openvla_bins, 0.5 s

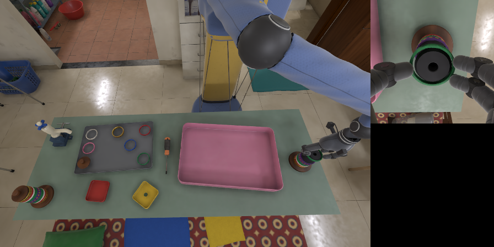R 601 139 782, 5 48 88, 100 2 -7, 52, tips 0 -38 163, 15 38 166, -15 37 165. Base. Camera 914, -4 -48 -88

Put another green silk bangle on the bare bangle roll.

129 141 153 128 128 128 62 128 128 128 128 129 128 128 129 128 128 128 128
